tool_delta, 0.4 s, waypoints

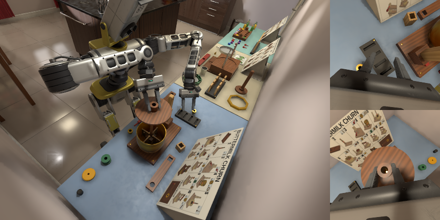R 11 484 445, 27 78 -56, -90 1 -43, 34. L 225 697 647, 9 86 -50, -98 0 -19, 52. Base. Camera 1581, 9 74 66, 99 -12 0

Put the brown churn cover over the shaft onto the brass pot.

R434499583500500500467 L500500500 B500500500
